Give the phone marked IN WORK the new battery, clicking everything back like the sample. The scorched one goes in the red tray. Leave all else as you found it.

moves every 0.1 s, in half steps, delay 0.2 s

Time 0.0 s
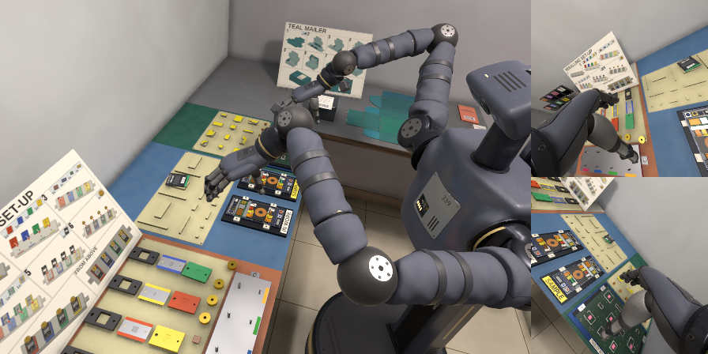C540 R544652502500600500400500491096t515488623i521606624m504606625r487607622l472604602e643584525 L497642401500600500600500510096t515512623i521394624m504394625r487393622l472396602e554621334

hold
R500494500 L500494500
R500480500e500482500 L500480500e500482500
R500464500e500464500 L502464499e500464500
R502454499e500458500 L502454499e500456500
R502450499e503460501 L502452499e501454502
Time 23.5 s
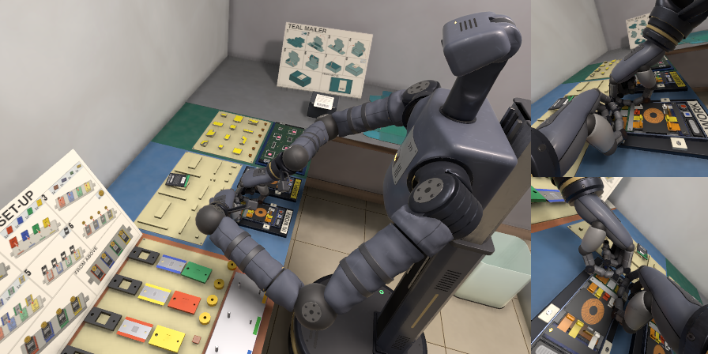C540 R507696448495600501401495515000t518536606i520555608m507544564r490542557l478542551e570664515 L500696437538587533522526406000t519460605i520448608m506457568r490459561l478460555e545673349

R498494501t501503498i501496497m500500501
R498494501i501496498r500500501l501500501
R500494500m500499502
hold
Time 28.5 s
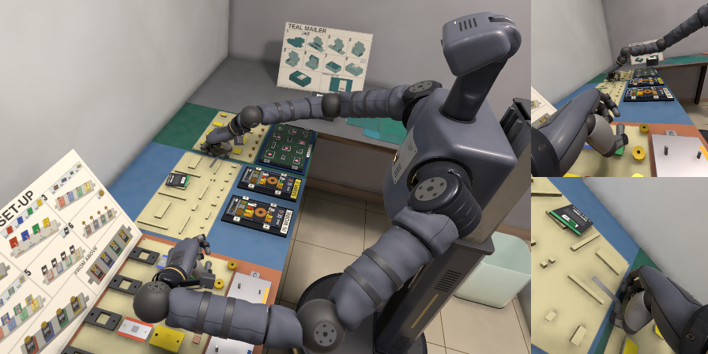C540 R475701507497599512401496513010t518529607i518565608m506544574r490540566l479539559e574652533 L485681381546578543521538410005t517467606i518438608m506457575r490460566l479461559e542659331

R498500497521500496500
R502502496518500495500
R509500499511500495500
R513498498
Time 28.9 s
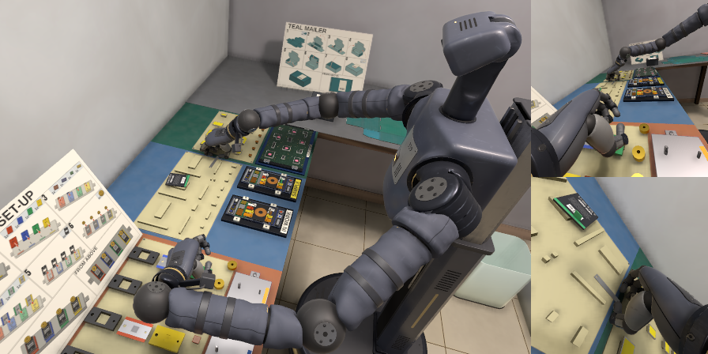C540 R475701507500597526401497512010t518529607i518565608m506544574r490540566l479539559e571651530 L484682381546578543521538410005t517467606i518438608m506457575r490460566l479461559e542659331

R509498499
R504500499
hold
hold
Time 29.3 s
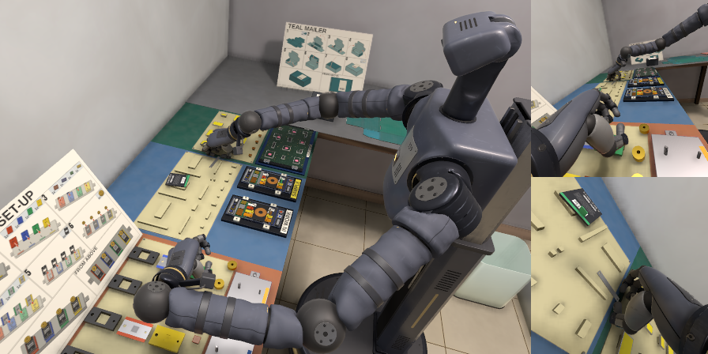C540 R477701507501596527401498512010t518529607i518565608m506544574r490540566l479539559e571651531 L485682381546578543521538410005t517467606i518438608m506457575r490460566l479461559e542659331

R500486500t500503500i500496500
R503470498t500503499i500498499
R512456485499502503500t500503500i500497500
R527452468497506502500t500501499i500498499
R544468447494510502500t501504498i501495498m500500497r500500497l500501498e502500503
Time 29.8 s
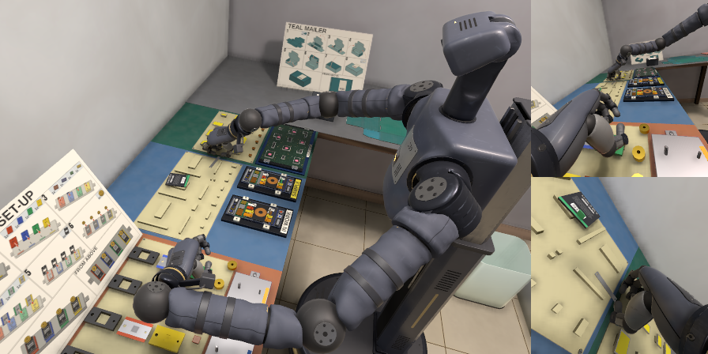C540 R478696506501596527401498512006t518532606i518563607m506544574r490540566l479539559e571650532 L484682381546578543521538410005t517467606i518438608m506457575r490460566l479461559e542659331

R556490429492512503500t500499500i500499500m501500500r500500501l500501500e502512496
R561502423492514503500t500503499i500496499m500500499r500500499l500501499e502522489
R561502423491514504500t499499501i499502501m500500502r500500502l500500501
R561500423491514504500
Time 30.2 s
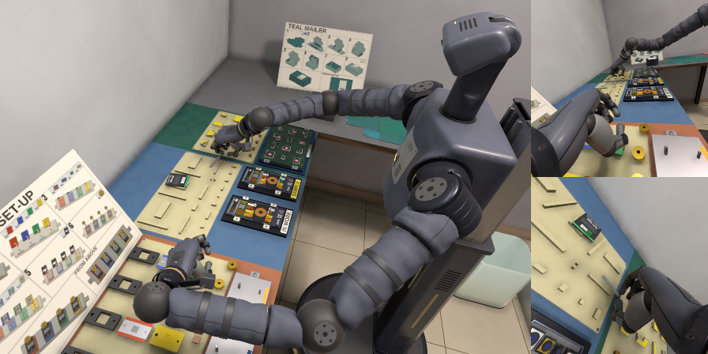C540 R488691493500597522402496520003t518534605i518560607m507543573r490540565l478539558e572652531 L485682381546578543521538410005t517467606i518438608m506457575r490460566l479461559e542659331

R562500420492514503500t500498501r500500501
R562500420491514501500l501500501
R561500423489514502500
R561502423491514504500e491526458
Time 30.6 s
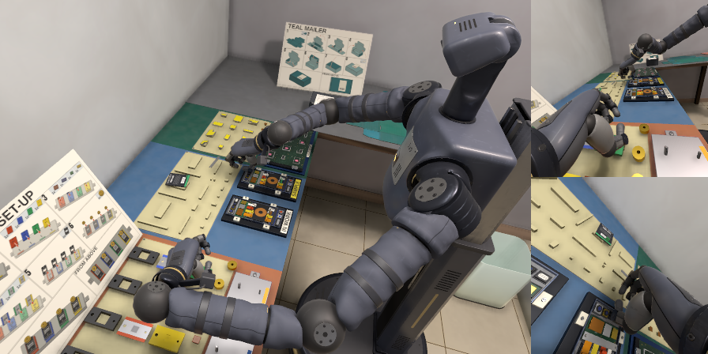C540 R502691476499599516405494531004t517533606i518561607m506543574r490540566l478539559e572659525 L485681381546578543521538410005t517467606i518438608m506457575r490460566l479461559e542659331

R561502423492514503500
R561500423492514503500
R560500421491512504500e478508450
R557500423491512504500e441442472
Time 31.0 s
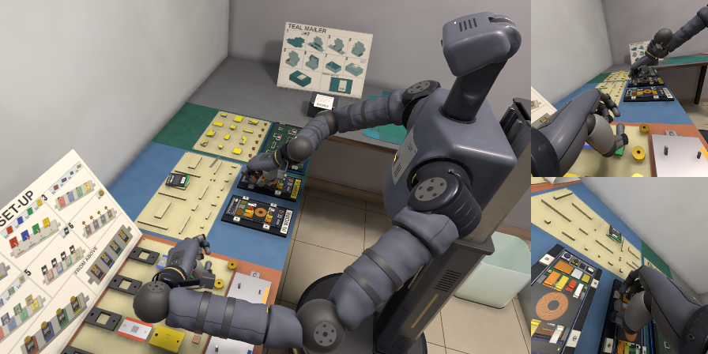C540 R515691458497600509409494542005t518533606i518561607m506543574r490540566l479539560e570666514 L485681381546578543521538410005t517467606i518438608m506457575r490460566l479461559e542659331

R550502435492510503500e423402479
R532514464497508499500e450428486 L500500500
R513524487e483476492
R503516498
